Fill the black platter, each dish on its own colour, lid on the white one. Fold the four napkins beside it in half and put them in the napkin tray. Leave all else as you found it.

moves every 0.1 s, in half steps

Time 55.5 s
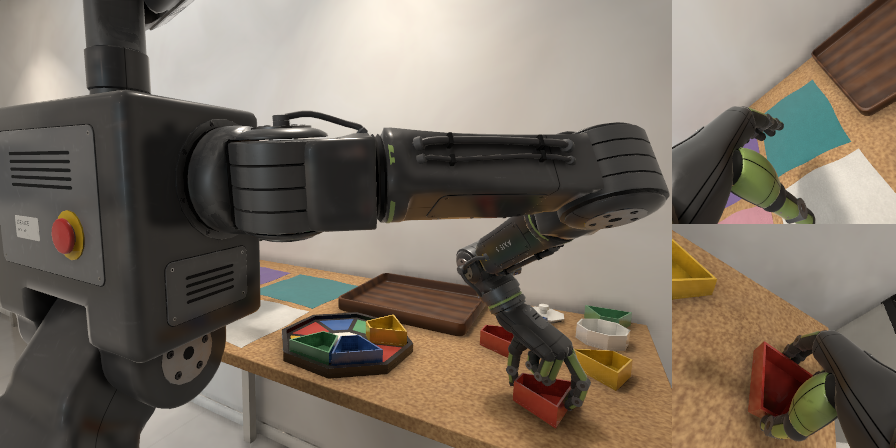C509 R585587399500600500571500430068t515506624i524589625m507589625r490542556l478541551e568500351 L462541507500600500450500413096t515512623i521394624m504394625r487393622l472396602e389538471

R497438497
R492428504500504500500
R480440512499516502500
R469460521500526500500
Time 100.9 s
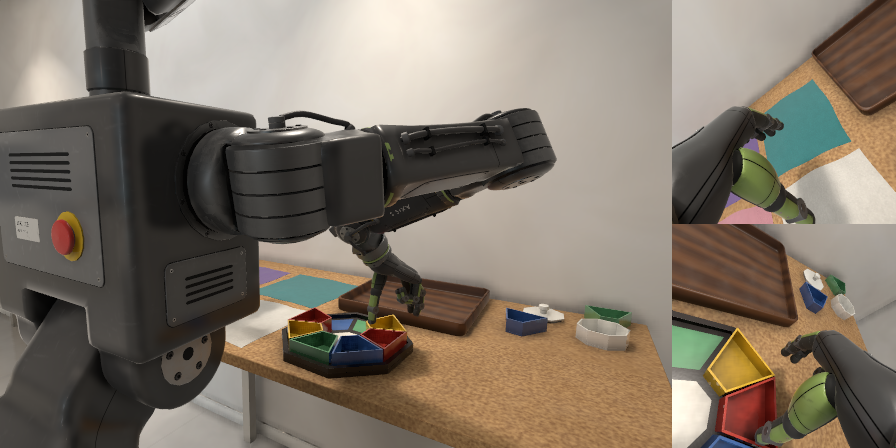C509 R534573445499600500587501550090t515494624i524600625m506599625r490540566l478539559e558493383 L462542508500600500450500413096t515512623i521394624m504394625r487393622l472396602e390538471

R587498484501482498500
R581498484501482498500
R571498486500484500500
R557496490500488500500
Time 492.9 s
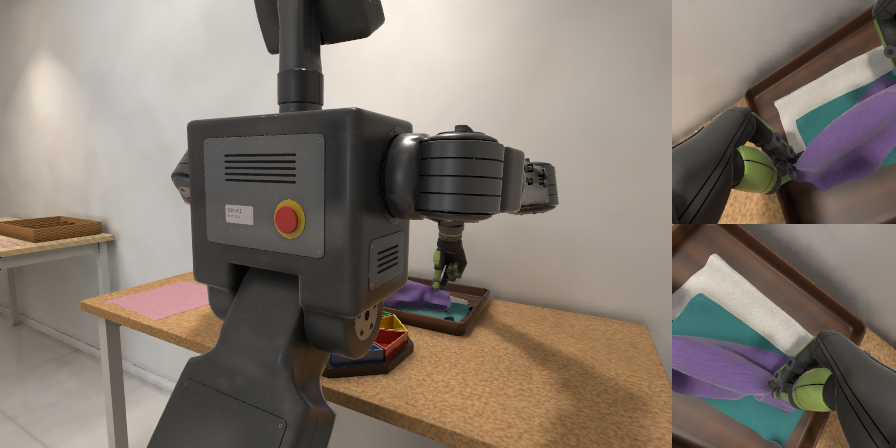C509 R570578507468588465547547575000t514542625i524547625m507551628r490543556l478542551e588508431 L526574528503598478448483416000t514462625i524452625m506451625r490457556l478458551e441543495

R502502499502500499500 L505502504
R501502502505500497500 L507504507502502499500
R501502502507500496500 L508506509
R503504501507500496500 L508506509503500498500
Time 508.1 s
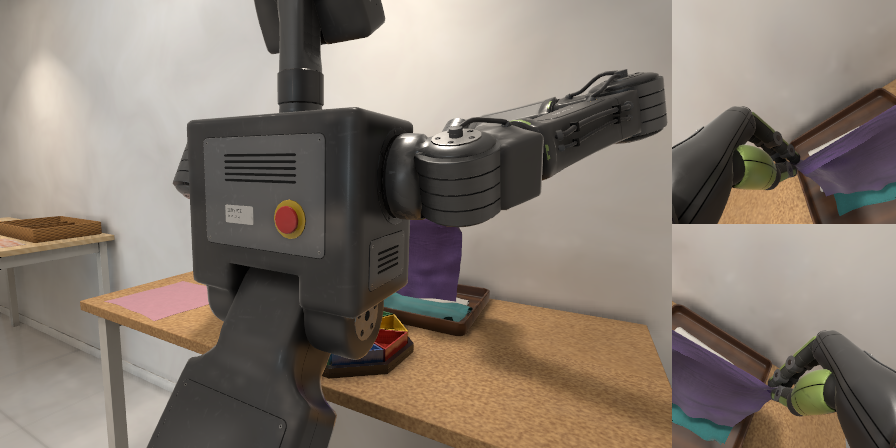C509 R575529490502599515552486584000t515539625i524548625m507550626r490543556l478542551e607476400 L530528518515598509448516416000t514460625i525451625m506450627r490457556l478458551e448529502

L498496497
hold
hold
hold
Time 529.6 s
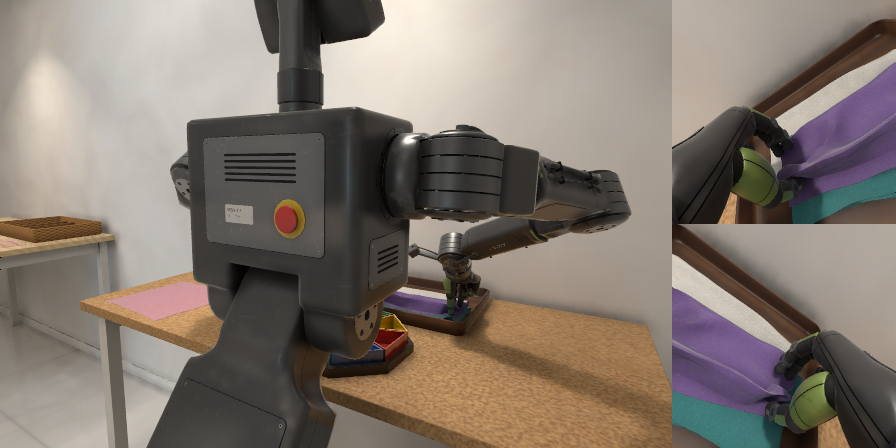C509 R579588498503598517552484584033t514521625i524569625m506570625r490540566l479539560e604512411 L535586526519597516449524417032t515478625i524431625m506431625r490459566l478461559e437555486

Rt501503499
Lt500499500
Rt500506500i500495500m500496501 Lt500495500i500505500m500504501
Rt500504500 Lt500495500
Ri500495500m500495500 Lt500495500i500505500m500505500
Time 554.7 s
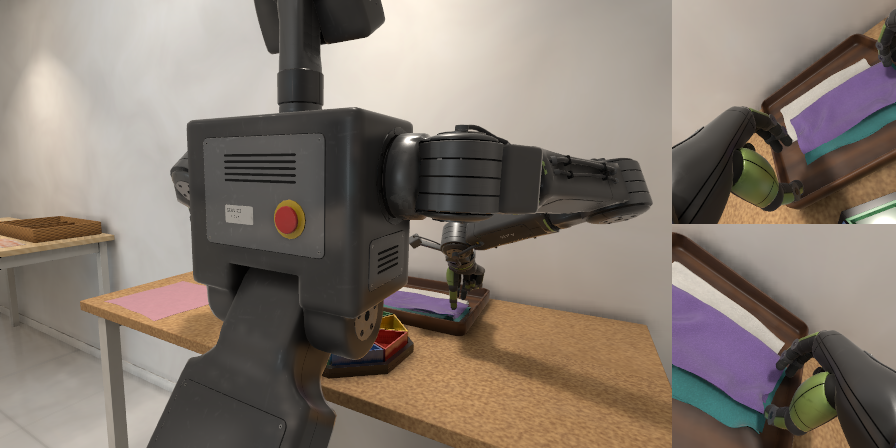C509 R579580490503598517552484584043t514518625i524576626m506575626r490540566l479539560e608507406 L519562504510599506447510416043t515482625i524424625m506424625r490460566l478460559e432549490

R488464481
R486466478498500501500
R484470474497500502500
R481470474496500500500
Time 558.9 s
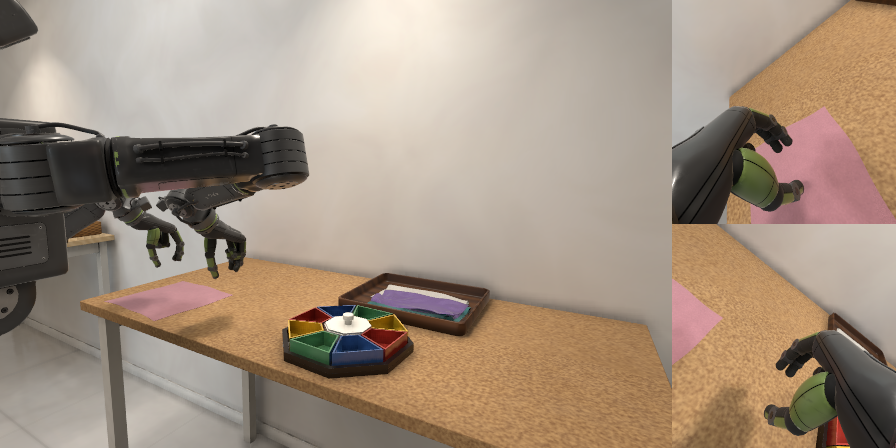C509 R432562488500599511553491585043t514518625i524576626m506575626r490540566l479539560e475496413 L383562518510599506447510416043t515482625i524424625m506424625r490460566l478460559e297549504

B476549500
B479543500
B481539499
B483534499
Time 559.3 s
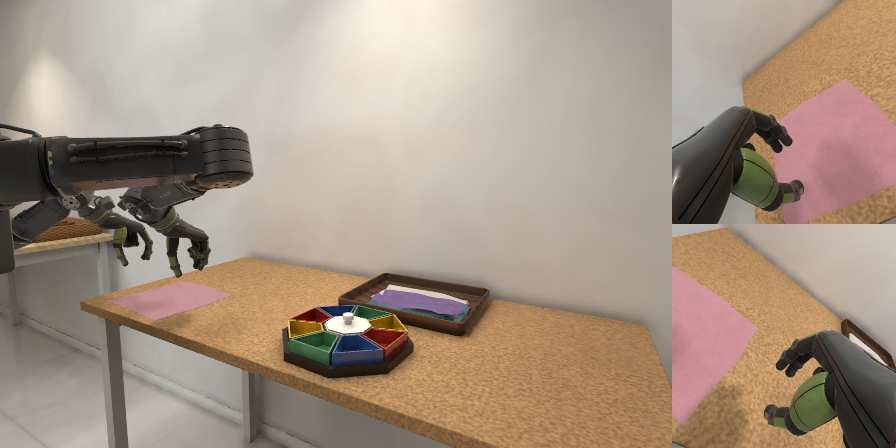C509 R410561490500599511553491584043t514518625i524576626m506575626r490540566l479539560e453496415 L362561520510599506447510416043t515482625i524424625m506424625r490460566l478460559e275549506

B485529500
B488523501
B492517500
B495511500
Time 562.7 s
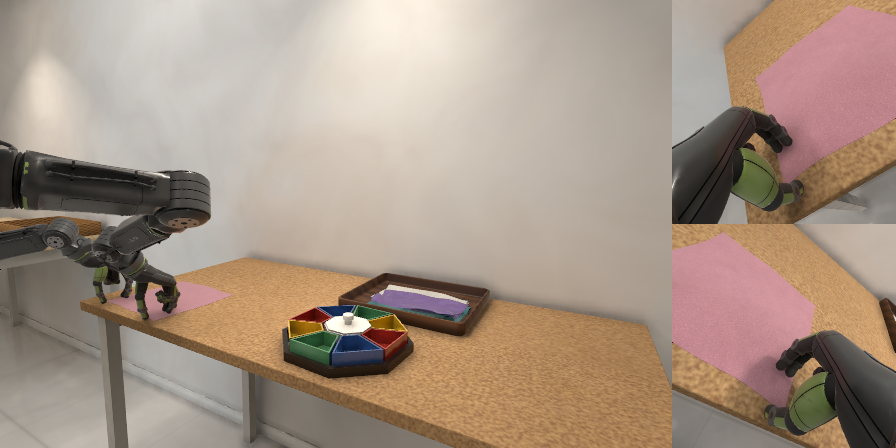C509 R388591494497600504557499582043t514518625i524576626m506575626r490540566l479539560e433514430 L344590525505600499444502417043t515482625i524424625m506424625r490460566l478460559e251555499

R499504498 L499504498
R499504498 L499506498
R499506498
Rt501500500
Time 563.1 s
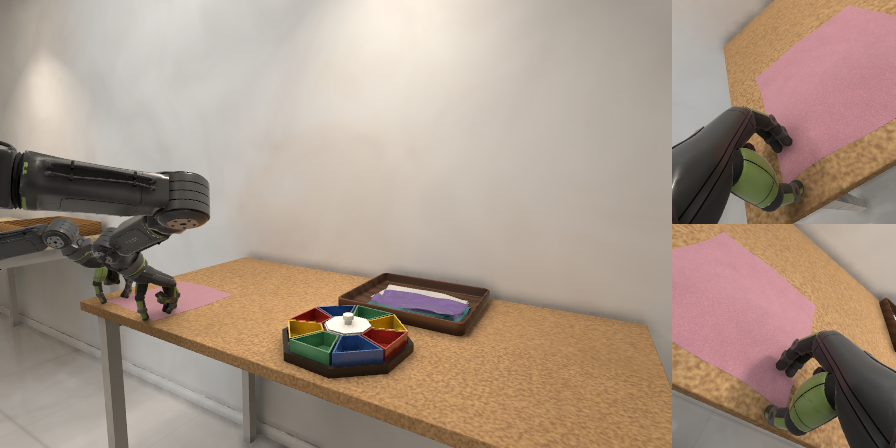C509 R388591494497600504557498582043t514518625i524576626m506575625r490540566l479539560e432514430 L344590525506600499444502417043t515482624i524424625m506424625r490460566l478460559e251555499

Rm500501500 L499504498t501501500
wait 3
Rt501506500i500494500m500496500 Lt500495500i500505500m500505500
R501504497
Ri500494500m500495500 Li500505500m500505500
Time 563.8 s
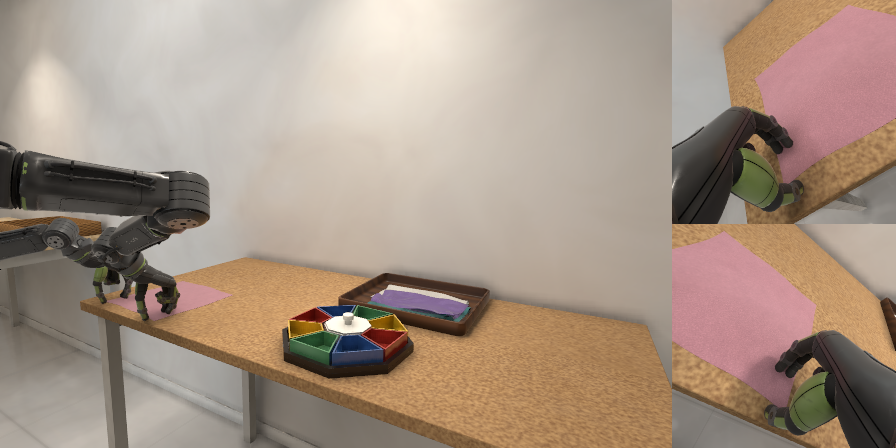C509 R388591494496600504557499582039t514518625i524572626m506574625r490540566l479539560e432514430 L344590525506600499444502417039t515481624i524428625m507427625r490460566l478460559e252555499

Rt501506500i500494500m500495500 Lt500495500i500505500m500505500
Rt501506500i500494500m500495500 Lt500495500i500505500m500505500
Rt501507500i500494500m500495500 Lt500494500i500505500m500505500
R502504499t501508499i500494500m500495500 Lt500493500i500505500m500506500
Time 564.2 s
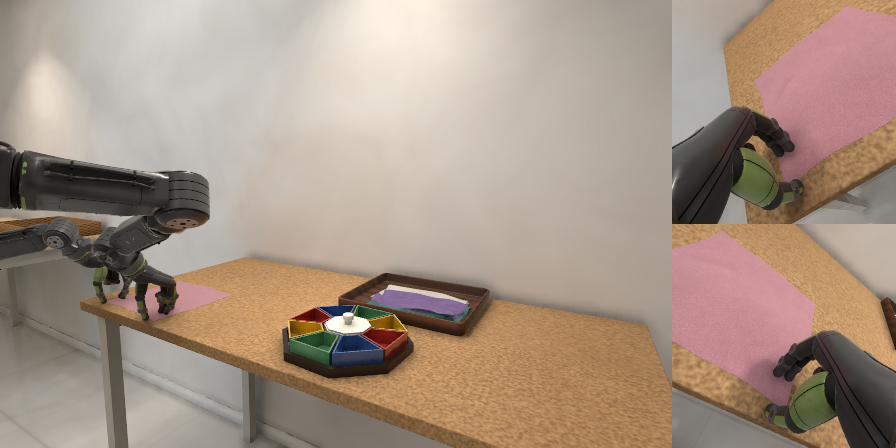C509 R388591494496600504557499582033t514519625i524565626m506569625r490540566l479539560e432514430 L344590525506600499444502417034t515481625i524433625m507431626r490460566l478460559e252555499

Rt501509499i500494500m500495500 Lt500492500i500505500m500506500
Rt501509499i500494500m500495500 Lt501491499i500505500m500506499
R499502498t500506500i500494500m500495500 Lt501490499i500505500m500506499
Rt500505500i500493500m500495500 L500504500t501489499i500506500m500506500
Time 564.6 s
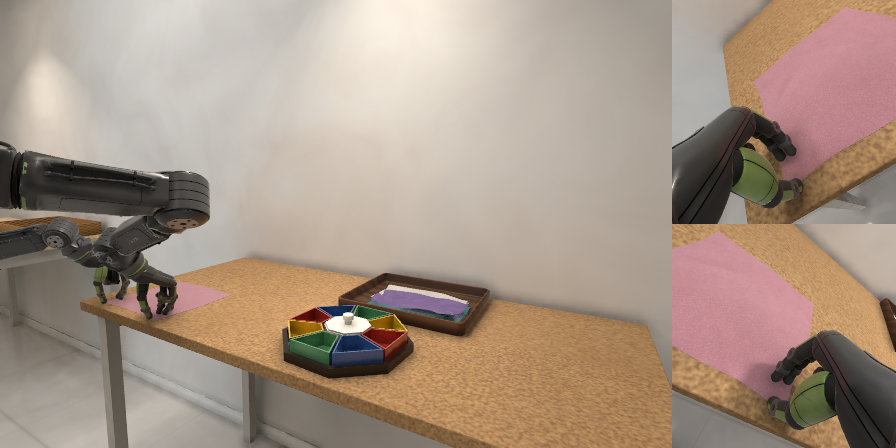C509 R388591494497600504557498582017t515528624i524557626m506564626r490540566l479539560e432514430 L344590525505600498443502418025t514480625i524440626m507438625r490460566l478460559e251555499

Rt500505500i500493499m500499500 Li500506500
Rt500505500i500493499 Lt500489499i500506500m500505500
R498504497t500505500i500494499 Lt500490499i500506500m500506500
Rt500505500 L500502500t500489499i499506499m500506500
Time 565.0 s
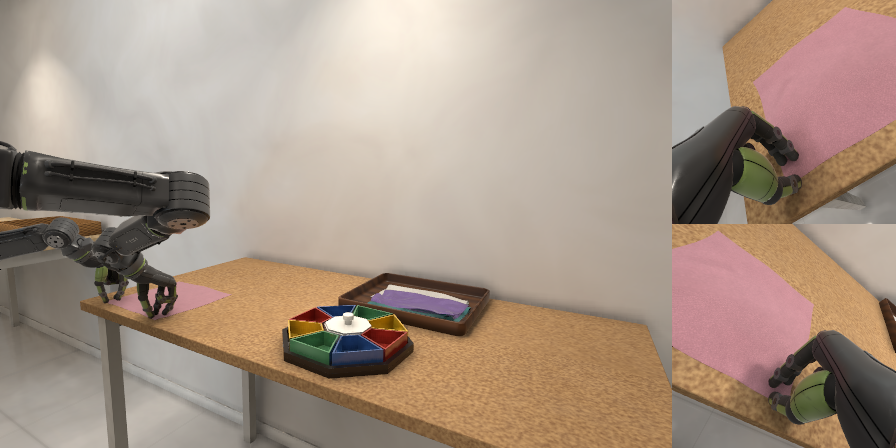C509 R388591494497600504557498582009t515533625i524550626m506563625r490540566l479539560e432514430 L344590525505600498443502418015t515475626i524446626m507444625r490460566l478460559e252555499

Rt500506500 Lt500489499i499506499m500506500
R501506497t500507500 L500504500t500491499m500506499
R501506497t500508499 Lt501495499i500501500m499502499
R501504497t500510499 Lt502482494i498506497m499509495r500500498l501500499
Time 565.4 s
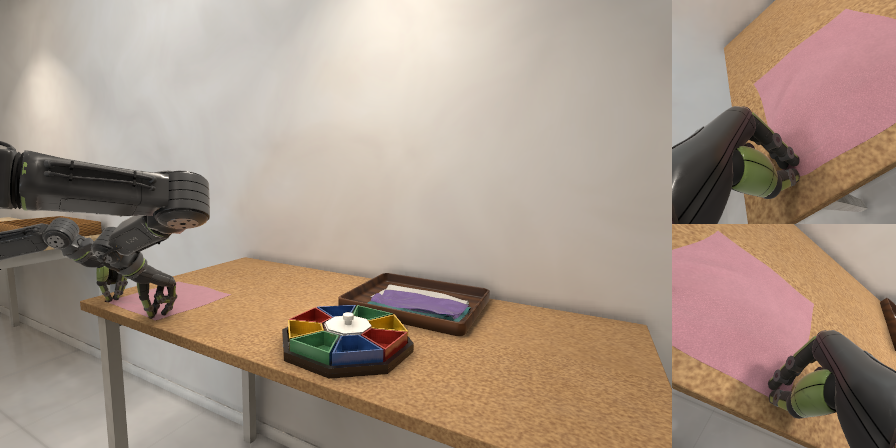C509 R388591494496600504557499582004t515536626i524547625m506563626r490540566l479539560e432514430 L344590525506600499444503417002t515467625i523453625m507448626r490460566l478460559e252555499

Rt500510499 L499506498t504469487i496512494m498515491r500500497l501500497
Rt500510499 Lt505461481i494516492m497519489r500500497
Rt501512496i499498499m500496499 Lt505464482r500500497l500500498
Rt502528489i496490495m500488495r500500497l500501498 Lr500500497l500500498
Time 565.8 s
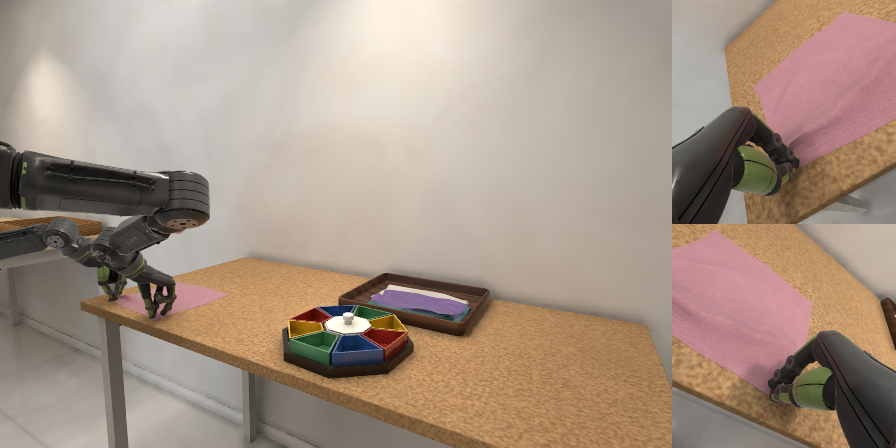C509 R388591494496600504557499582001t515539627i524548625m506562625r490540566l479539560e432514430 L344590526506600500444503417000t515458623i523456624m506453624r490460563l479460556e252555499

R504504500t505540480i494484492m499483492l501500497 Lr500500497l501499498
Rt506537480i493482491m499485493r500500497l501501497 Lr500500497l501499498
Rt506531482r500500497l501501497 Lr500499497l500499498
R499500498t506530483r500500497 L495506496t504470484m498516491l500500498
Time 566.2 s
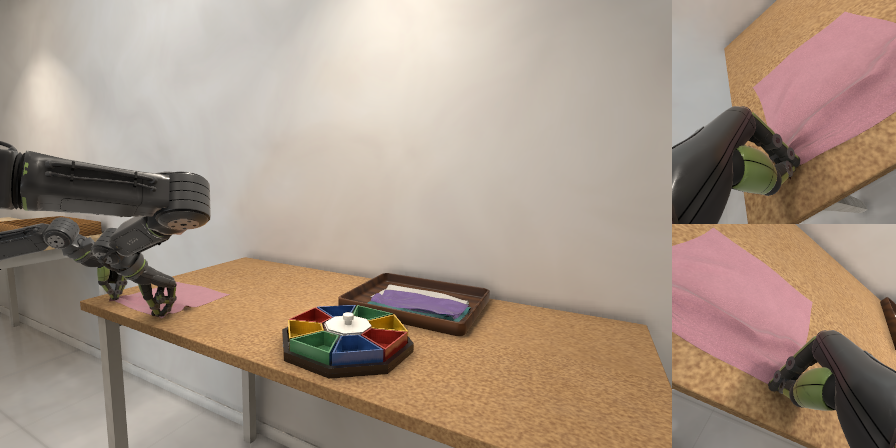C509 R388592494497600504557499582000t513551623i523545624m506556623r490540562l479540556e432514430 L344590526506600499444503417000t515457622i524455624m506452624r490460559l479459554e252555499

R499502498r500500497l500500498 Lr500499498l500500498
Rr500500497l500500498 L498506497r500499498l500499498
R499502498l500500498
Rr500501497l500501498 Lr500499499
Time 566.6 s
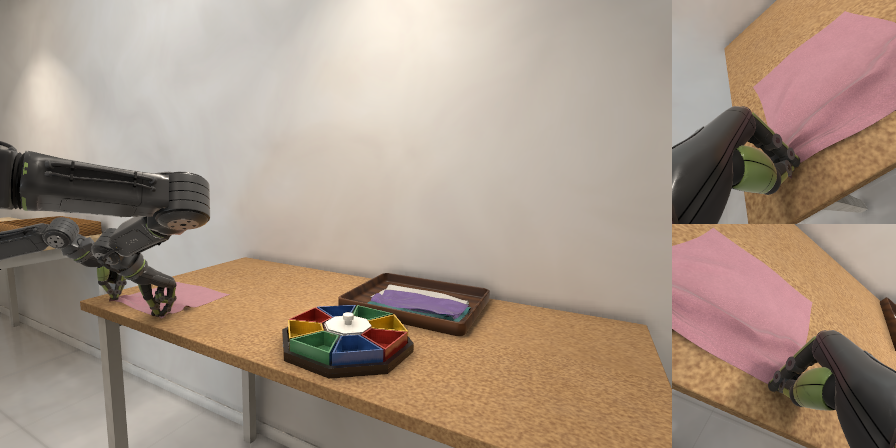C509 R388592494497600504557498582000t513551623i523545624m506556623r490540559l479540553e432514430 L344590526506600499444503417000t515456622i524455624m506453624r490459557l478458551e252555499

Rl500501498 Lr499499499
Lr499498499
Rr499501499l500501499 L498504497
R499498498 L498500497
R499492498r499501499 L498496497
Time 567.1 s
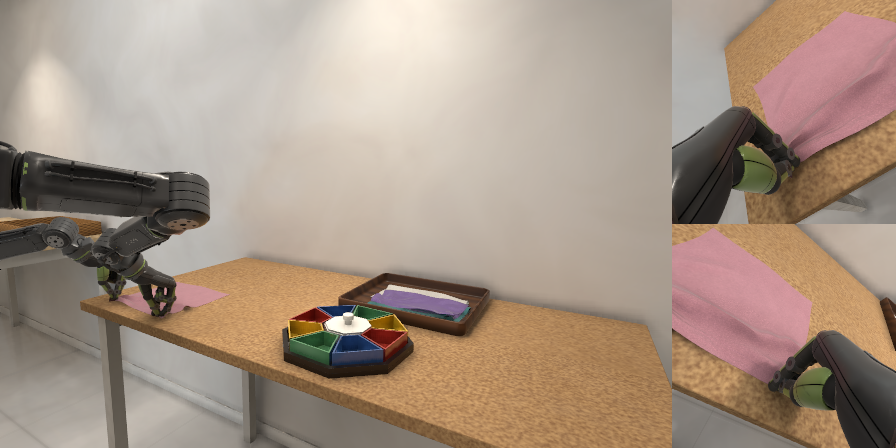C509 R388592494497600504557498582000t513551623i523545624m506556623r490541557l478542551e432514430 L344590525506600499444503417000t515456622i524455624m506453624r490457556l478458551e252555499

R500486500r500502499 L499492498
R500480500 L499486498
R499478498 L499482498
R501478497 L499480498
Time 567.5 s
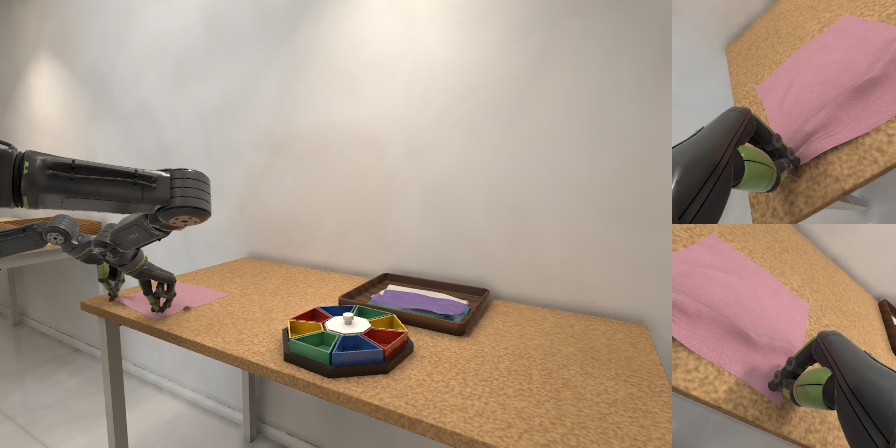C509 R388589494497600504557499582000t514551623i523545624m506556624r490543556l478542551e433512430 L344588525505600499444502417000t515452621i524455624m505458622r490457556l478458551e252554500

R502480499 L499482498500498500500
R500482500502502499500t506527482i495489493 L501484497i493515492
R500482500 L501484497m499509494
R499484498t505520488i496492496m500490495r500501498l500501498 L499486498t503486493i496507496m500498500
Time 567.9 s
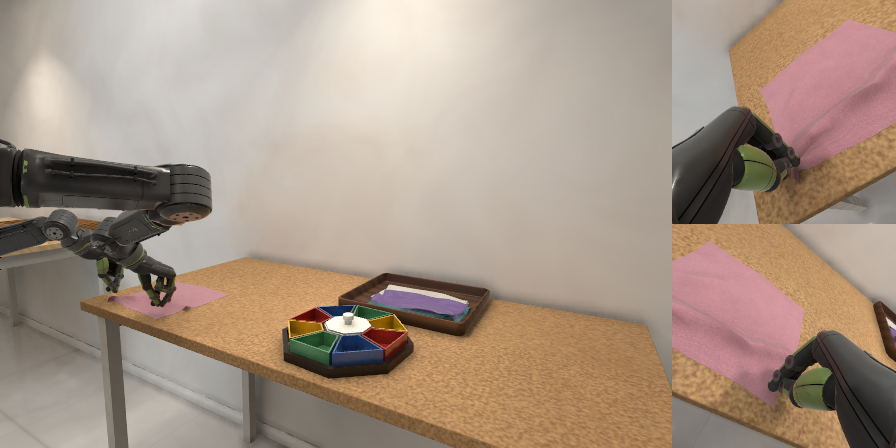C509 R388585495497600505558498582000t514553621i524544623m506556624r490543556l478542551e433510430 L344584525506600499444502417000t515451621i524454624m505462619r490457556l478458551e252553501

R501488497t503510494i498497499m500495498 L499488498r500500501l500500501
R501492497t503502498i500500501m499499500r500501498 Lt503483491i496509495m500500499r500501501
Rt502495500i502503501m499502501 Lt504480489i496513494m500502499r500500499l500500499
R499498498r500499502l501499502 Lt502488493i498509496m499499501r500499498l500499498
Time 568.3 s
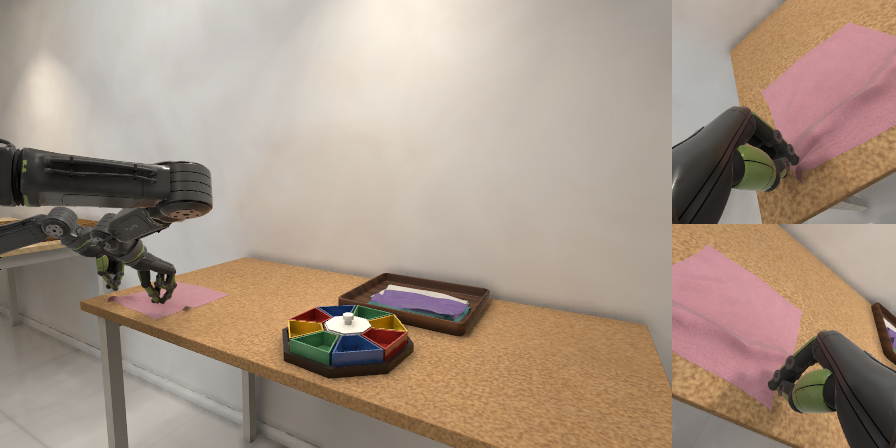C509 R389583495497600505558498582000t513550621i524546624m505558624r490544554l478543549e433509429 L344583525506600499444502417000t515449620i523452625m505461618r490458556l478458551e252553501

Ri502503501m500502501r500498504l501498503 Lt501497497i500505498m499496503r500499498
Rt502497501r500498504l501498504 Lt500506501i501500500m499492506r500499498l500499498
Rt501494502i502505502m500502501r500499503l501499503 Lt499509502i501497501m499491506r500500499l500500499
Rt501483503i503514503m501508501r500499504l501499503 Lt498519503i502488503m499481507r500502504l500500502
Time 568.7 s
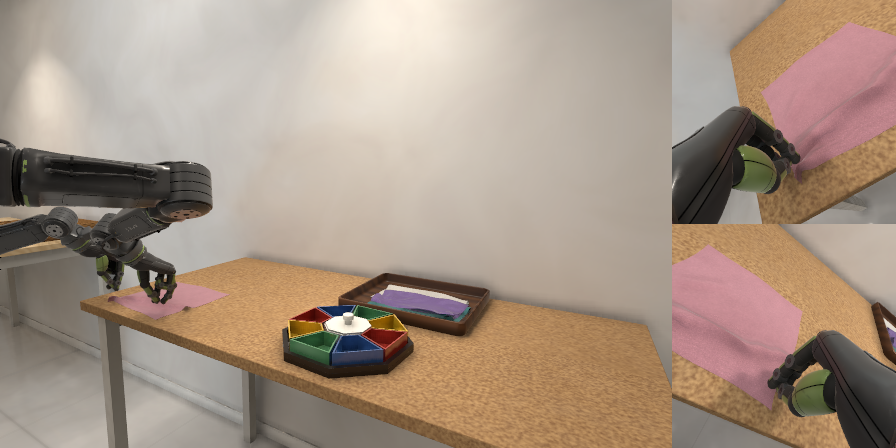C509 R389583495497600505558498582000t513548621i525547625m505560625r490542558l479541553e433510429 L344583525506600499444502417000t516450619i525451625m505460619r490456554l477457549e253553501

Rt501472503i502524503m501515501l500499503 Lt497530504i503478503m499470508r500503508l501502506
Rt501473501i501523501m501515500r500497504l501498504 Lt496532503i501475501m499470506r500502510l502504510
Ri499516499r500498504 Lt499520501m501479501r500501507
Ri498508498l500499502 Lt500508500i499490499r500500504
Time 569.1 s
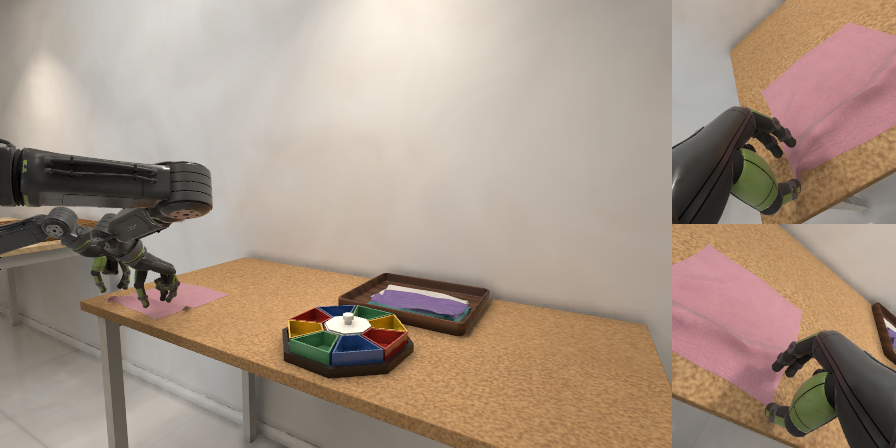C509 R389584495497600505558498582042t515518624i527574627m506576626r491539563l479538557e433510429 L344583525506600499444502417040t513482623i527425627m504428627r490460564l479461558e253553501

Rt500498500i498503499l500500501 Lt501502501i497497499m501495499r500500502
Rr500501501l500500501 Lm501499499
Ri499500500
Rr500501501l500501501 Lt501500500m501500500
Rt500501500i499500499 Lt501499501i499501499m501500500
Rt500501501
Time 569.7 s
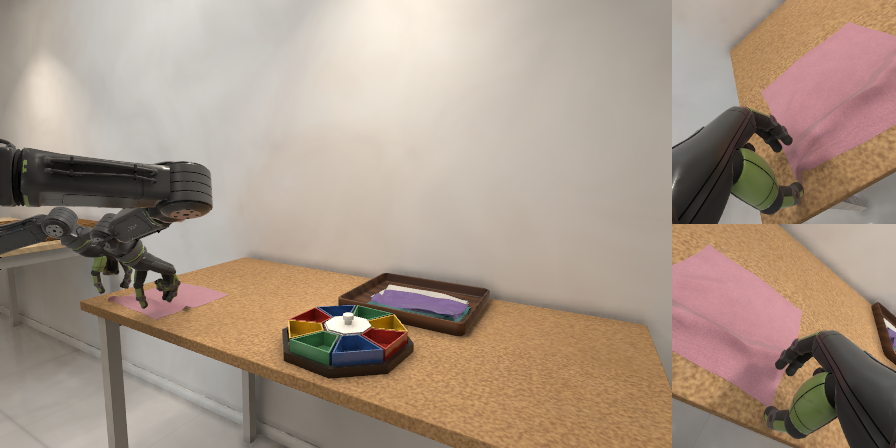C509 R388584495497600505558498582046t515516624i524577625m506577626r491540566l479539559e433510429 L344583525506600499444502417046t514484624i524423626m506423626r490460566l479461559e253553501

hold
Lt501500500
hold
R500500500 L502498499
R500504500 L502502499
R500510500498498501500 L503508501500498500500
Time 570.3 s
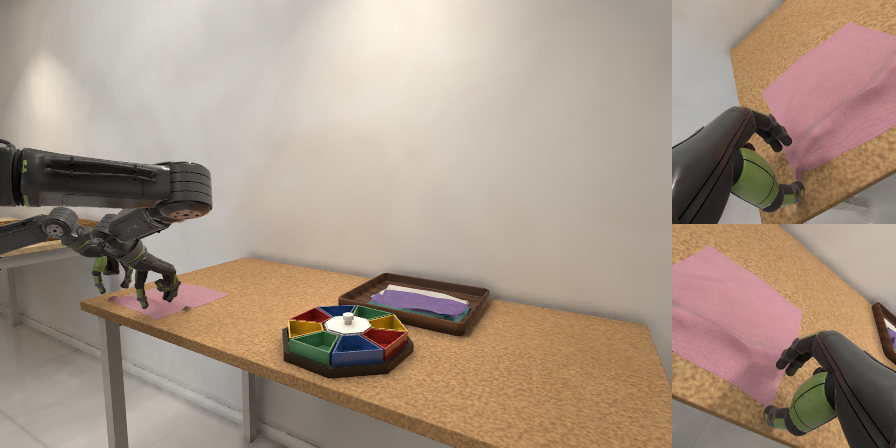C509 R389584495497600505558498582045t515517625i524577625m506577626r491540566l479539559e433510430 L344583526506600499444502417045t515483625i524423625m506423626r490460566l479461559e253553501

R499516503 L504514502
R499520503498500501500 L507518503498498501500
R499520503498500501500 L508518505
R499514503 L505514504498498501500
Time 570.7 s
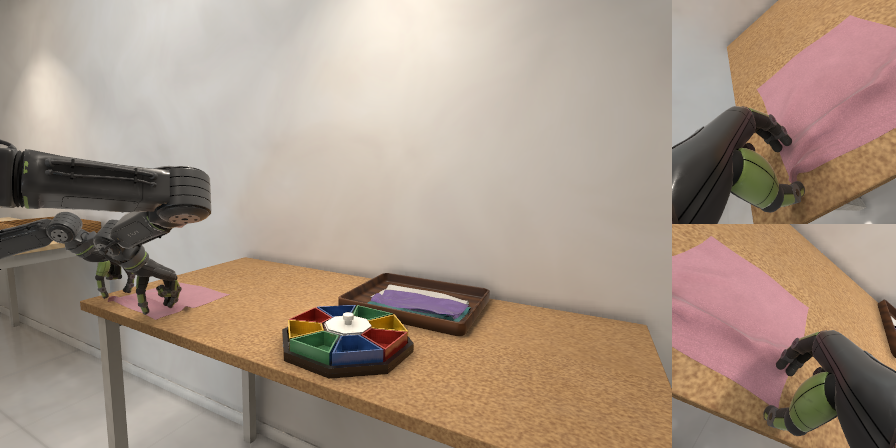C509 R389588496496600503557500582045t515517625i524577625m506577626r491540566l479539559e432512430 L345587527505600498446501416045t515484625i524423625m506423626r490460566l479461559e254554500

R499510503 L501510502
R500506500500500500500 L502504499500498500500
hold
hold
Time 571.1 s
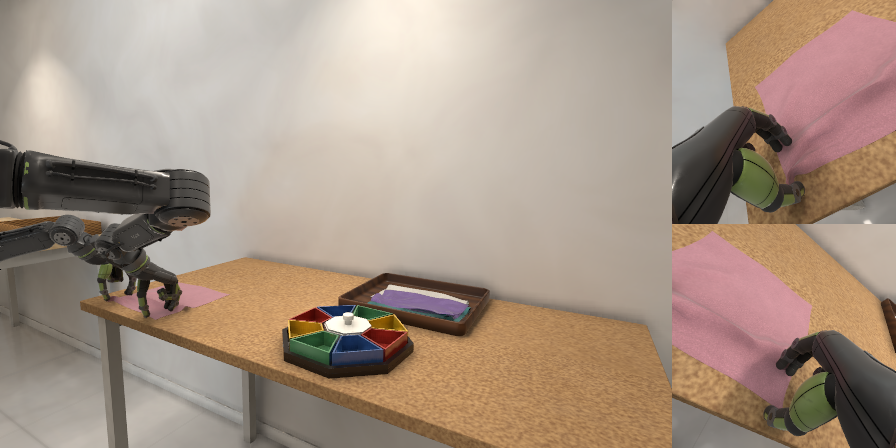C509 R389590496496600503557500582045t515517625i524577625m506577626r491540566l479539559e432513431 L346589527505600497447500415045t515484625i524423625m506423626r490460566l479461559e255555500

hold
R499498498 L499500498
R499500498 L499502498
R499502498 L499504498
R499504498 L501504497
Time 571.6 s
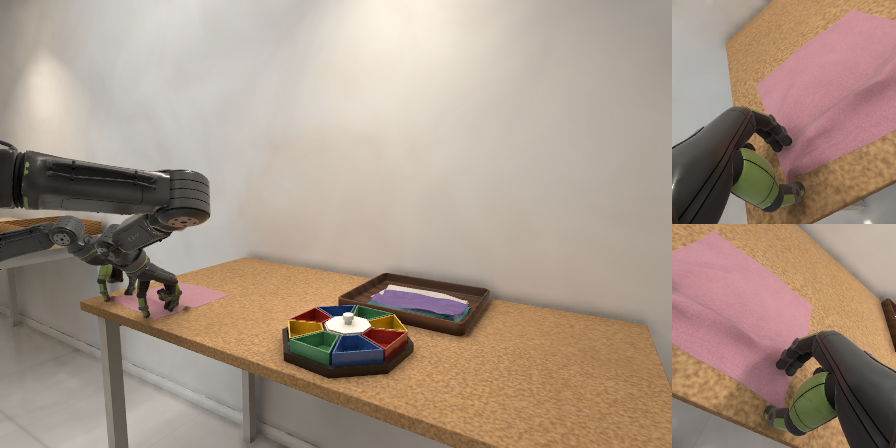C509 R389591496496600503557500582045t515517625i524577625m506577626r491540566l479539559e432513431 L346590527505600498447500415045t515484625i524423625m506423626r490460566l479461559e255555500

R499504498 L501504497
R499504498 L501504497
R499504498 L499506498
R499506498
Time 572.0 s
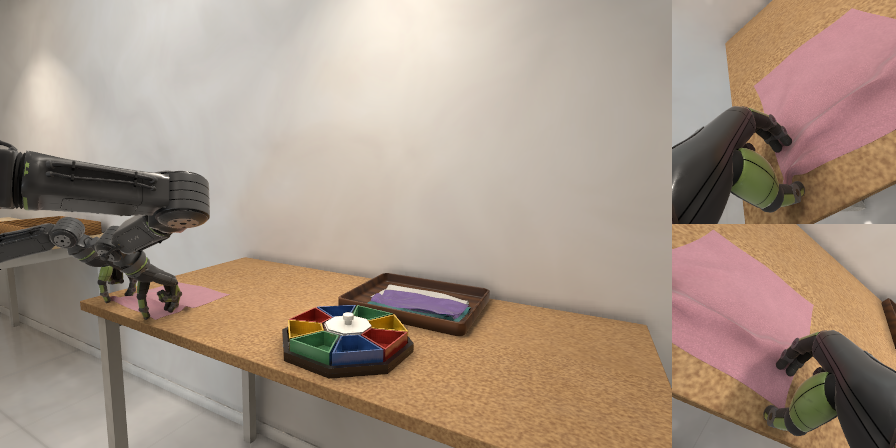C509 R388591496496600503557500582045t515517625i524577625m506577625r491540566l479539559e432514431 L346590527505600498447501415045t515484625i524423625m506424625r490460566l479461559e255556499

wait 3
Lm500499501
Rt501500499
hold
Rm501501500 Lt500499500
Rt500504500i500495500m500496500 Lt500495500i500505500m500504501
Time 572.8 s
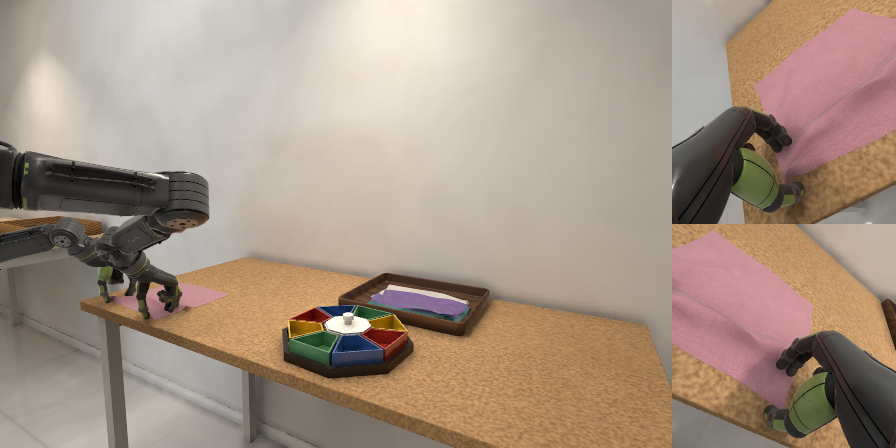C509 R389592496497600503557499582045t515517624i524577625m506576625r491540566l479539559e432514431 L346591527505600498447501415045t515483625i524424625m506424625r490460566l479461559e255556499

hold
Rt500504501 L498506497t500495500i500505500m500505500
Rt500503500i500496500m500496500 Lt500495500i500505500m500505500
Rt500504500i500496500 Li500505500m500501500
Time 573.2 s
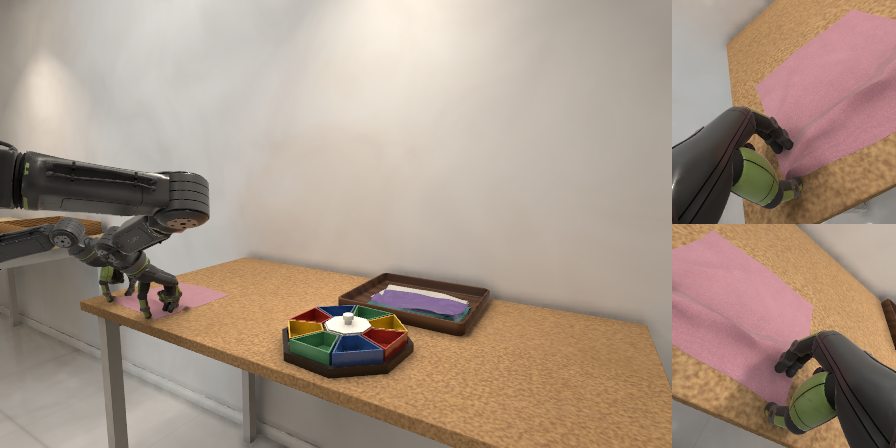C509 R389592497497600503557499582037t515521624i524570625m506575625r491540566l479539559e432514431 L346590528505600499447502415034t515477625i524431625m506426625r490460566l479461559e255556499

Rt500505500i500496500m500501500 Lt500495500i500505500
Ri500496500 Lt500495500i500505500
Rt500504500i500496500 Lt500495500i500505500m500501500
Rt500505500i500496500 Lt500494500i500505500m500501500
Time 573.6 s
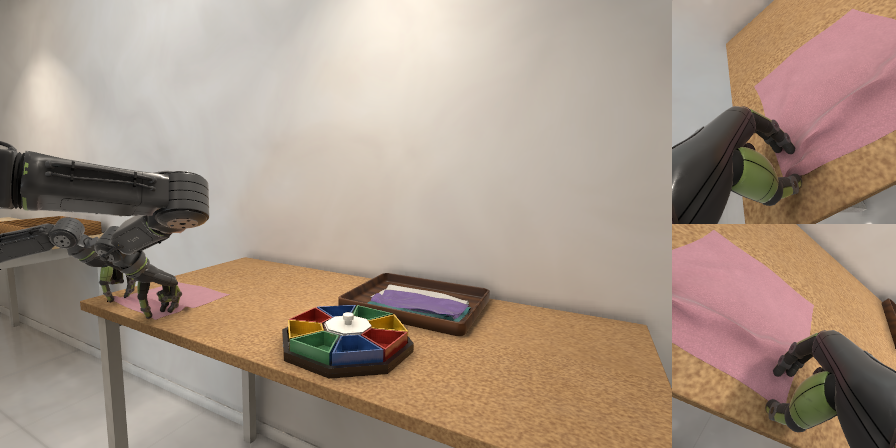C509 R388592496496600503557500582032t515524625i524565625m506577625r491540566l479539559e432514431 L346590527505600498447501415029t515474625i524437626m506424625r490460566l479461559e255556499

Rt500505500i500496500m501501500 Lt500493499i500505500m500501500
Rt500505499i500496500 Lt500493499i500506500
R502504499t500506499i500496500 L499504498t500492499i500506500m500501500
Ri500495500 Li500506500
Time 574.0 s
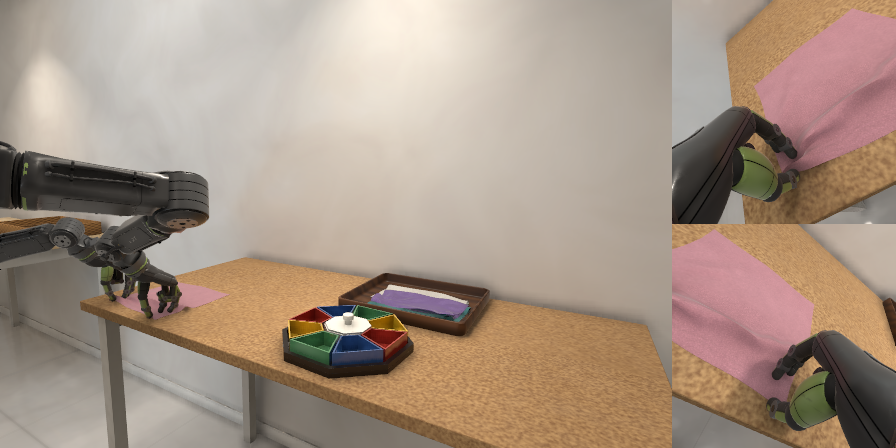C509 R388592496496600503557500582028t515526624i524561625m506577624r491540566l479539559e432514431 L346590527505600498447501415018t515467624i524444626m506424625r490460566l479461559e255556499

Rt500505500i500495500m500501501 L500504496t500496500i500506500
Ri500495500 L500506496t500497500i500506499
Rt500504500i500494500 Lt500496500i500507499m500499501
Rt500505500i499494500 Lt500495500
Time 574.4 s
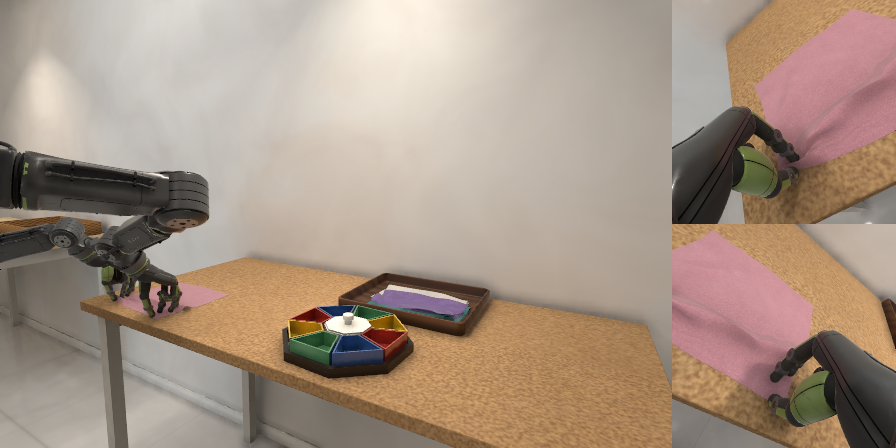C509 R389591497496600503557499582020t515531624i525557626m506577625r491540566l479539559e432514431 L346590527505600498447501415013t515465625i524451625m506424625r490460566l479461559e255556499

Rt500504500 L498504497
Rt500504500i499498499 Lt500494499
Rt500504500 Lt500493499
R499506494t500505500 Lt500492499
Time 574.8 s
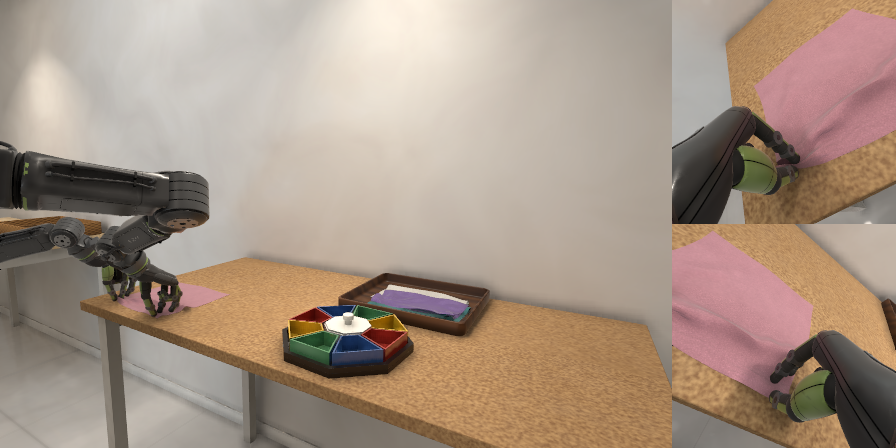C509 R389591497496600503557499582017t515535625i524556626m506577625r491540566l479539559e432514431 L346590527505600498447501415011t515464625i525451625m506424625r490460566l479461559e255556499

Rt500505500 Lt500491499
R500506496t500505499 Lt500491499
Rt500506499 Lt500491499i499501500
Lt500489496i498504499m500504499
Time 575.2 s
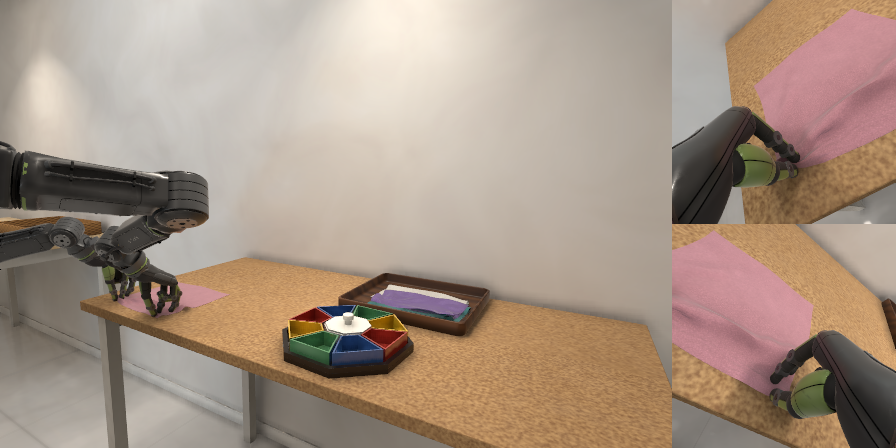C509 R388591496496600503557499582015t515537625i524555626m506579625r491540566l479539559e432514431 L346590527505600498447501415010t515461626i525450626m506423626r490460566l479461559e255556499

Rt500507497i499495498m500497499 Lt502473490i495513495m500513497r500500498l500499498
Rt502521491i498488495m500489497r500500498l500500498 Lt504461481i493519491m499519494r500500497l500500497
R501504497t504532483i496482492m499483495r500500497 L498504501501500502500t506459479i493521490m499516495r500500497l501500497
R501504497t504532483i495482492m499484496l501500497 Lr500500497l501499497
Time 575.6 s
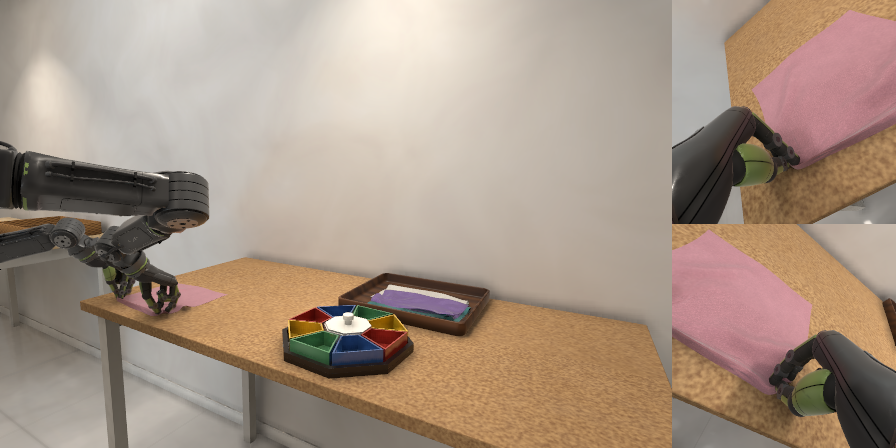C509 R388592496496600503557500582000t515556617i524548623m506566622r491540563l479539558e432514431 L346591527505600498447501415000t510449622i524454624m506435622r490460563l479461556e255556499

Rm500492498r500500497 Lt509469483i493517491r500500497l501499498
Rt504513493i496491496m500495499r500500497l501501498 L498502497t510468483m500511497r500500497l500500498
Rt504513493m500494499l500500498 L498504497r500500497l500500498
Rt500485508i500504503m501501503r499500505l500499504 L499498498m500511496l500500498
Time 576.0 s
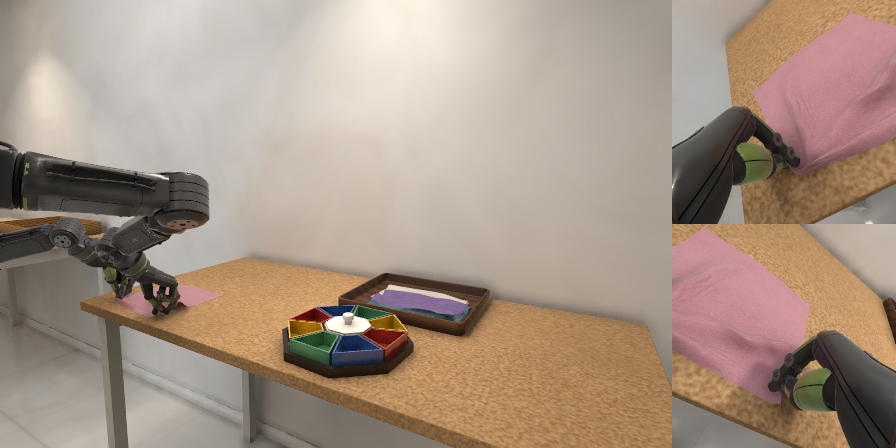C509 R388592496496600503557500582000t515560617i524544622m506565622r491540561l479540555e432514431 L346591527505600498447501415000t510448622i524455624m506434623r490460559l479460554e255556499

Rt500486508m501500503 Lt510469482r500499497l500499498
Rm501499502 Lm500512496l500499498
Rt502495503m500498501
Rt503497502m500497501 Lr500499499l500499499
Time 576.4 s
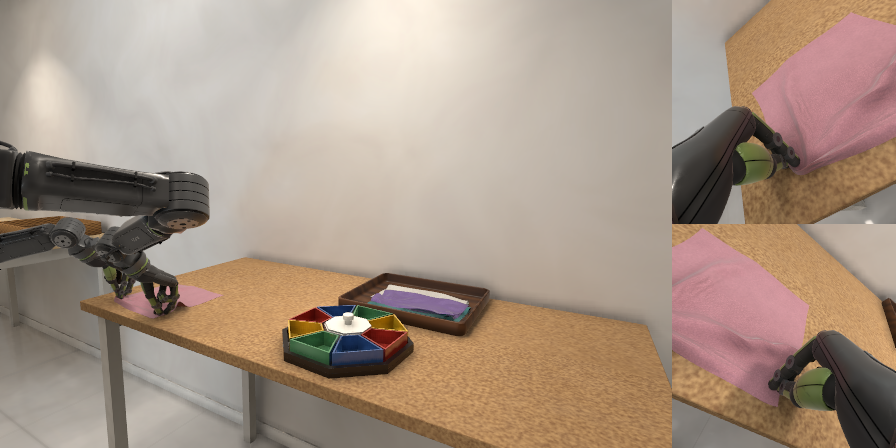C509 R389592496496600503557500582000t512550623i524547624m506564624r490540566l479539560e432514431 L346591527504600498447501415000t510448622i524455624m506434623r490459557l478459551e255556500

Rt503489502i500510501m500497501
R498500497t503473501i501526501m500510501 Lr499499499
R495500496t503473502i501526502m500518501 Lr499499499
R496496498t502471500i500520500m500520500
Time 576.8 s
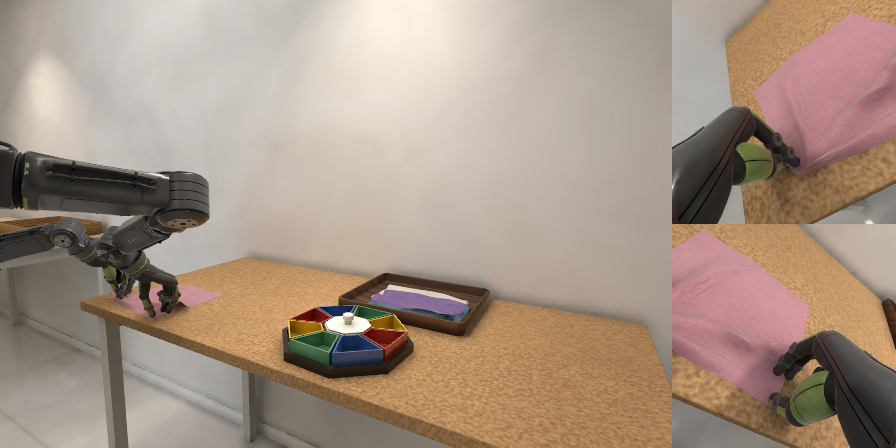C509 R388591496496600503557500582028t515528624i524570626m506574625r490540566l479539560e432514431 L346591527504600498447501415000t510448622i524455624m506434623r490458556l478458551e255556500

R497494499500498500500t501477499i499515499m500515500
R500492500t500488499m500508500 Lr500499500
R497490499500498500500t500499500i500502500m500497500
R496488498t499504501i500497500m500493500
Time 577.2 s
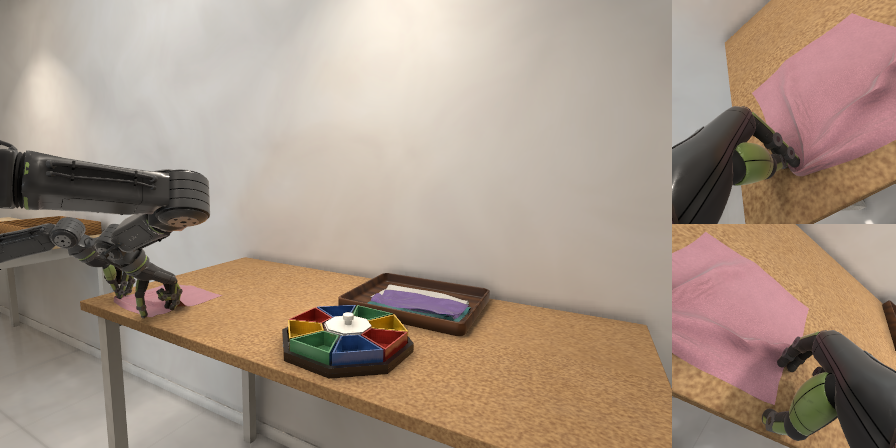C509 R388590497496600503556500583052t515513624i524580625m506582625r490540566l479539560e432513431 L346591527504600498447501415000t510448622i524455624m506434623r490457556l478458551e255556500

R494488499501496502500
R494490501t500502500i500498500
R494492501500496500500
R494494501
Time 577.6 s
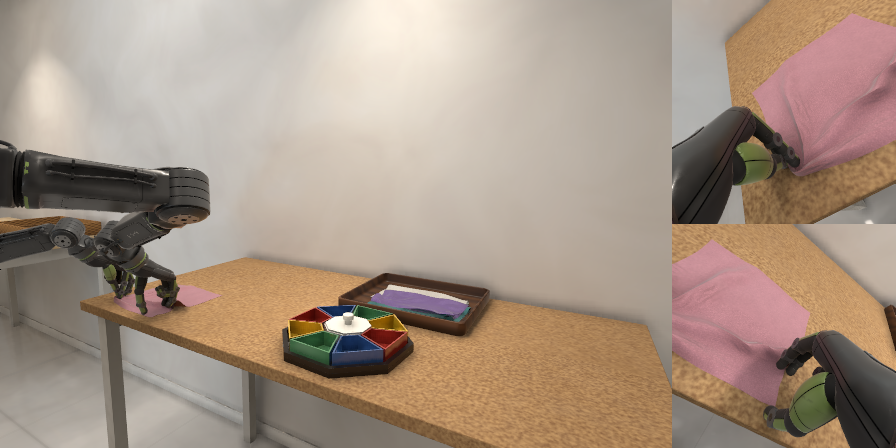C509 R387588497496600503554500584046t515516624i524577625m506578625r490540566l479539560e432512431 L346591527504600498447501415000t510448622i524455624m506434623r490457556l478458551e255556499

R494496501500498500500
R496496500500498500500
R497496499
hold
hold
